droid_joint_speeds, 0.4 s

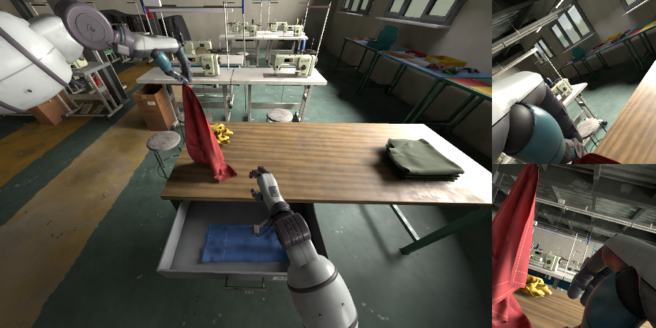R joints 10 11 -19 129 -5 -34 27, 603 -32 937, 65 36 -67, 72 0 69, 40, tips 21 28 153, 30 88 155, 6 88 154. L joints 106 60 -70 103 88 -45 4, 792 213 1277, 32 -26 -91, -70 58 -41, 0, tips 23 -56 152, 27 -69 154, 9 -57 154. Torso joints 501. Base. Head 0 45. Camera 183 0 1471, 71 0 -71, 0 -100 0

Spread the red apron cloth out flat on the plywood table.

[0.00, 0.00, 0.00, 0.00, 0.00, 0.00, 0.00, 0.66, 0.000, 0.000, 0.000, 0.000, 0.000, 0.000, 0.000, 0.000, 0.000, 0.00, 0.00, 0.00, 0.00, 0.00, -0.01, 0.00, 1.00, 0.000, 0.000, 0.000, 0.000, 0.000, 0.000, 0.000, 0.000, 0.000, 0.000, 0.000, 0.000, 0.000, 0.00, 0.00]
